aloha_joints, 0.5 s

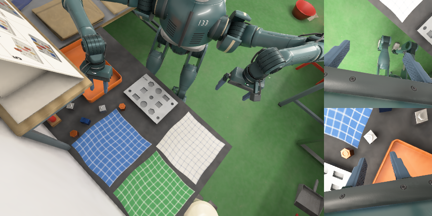R joints 109 57 -103 106 -90 76 39, 505 -257 115, 31 6 -95, 17 -98 -1, 48. L joints 149 58 -123 114 -56 97 -131, 356 270 237, 0 0 -100, 0 -100 0, 110. Torso joints 254. Base. Camera 769 12 800, -39 2 -92, -33 93 16
[2.608, 1.014, -2.145, 1.990, -0.980, 1.693, -2.283, 1.00, 1.909, 0.999, -1.795, 1.856, -1.576, 1.325, 0.688, 0.44, 0.254, 0.000, 0.000, 0.000]

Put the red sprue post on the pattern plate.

[2.609, 1.013, -2.144, 1.987, -0.977, 1.696, -2.284, 1.00, 1.917, 0.996, -1.878, 1.809, -1.753, 1.272, 1.018, 0.44, 0.253, 0.000, 0.000, 0.000]
